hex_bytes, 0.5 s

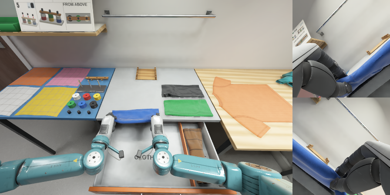R 42 496 334, 0 69 72, 1 -72 69, 0, tips 16 37 126, 21 51 126, 3 50 126. L -165 497 335, 1 69 73, -1 73 -69, 0, tips 14 -36 125, 19 -52 126, 4 -51 126. Base. Head 0 45. Camera 1293, 0 71 71, 100 0 0

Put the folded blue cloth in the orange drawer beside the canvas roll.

80186B6C7A0A7FA806FFF8008008008008008008008008008007916C65FC7FD7F2FFF800800800800800800800800800800800800800800
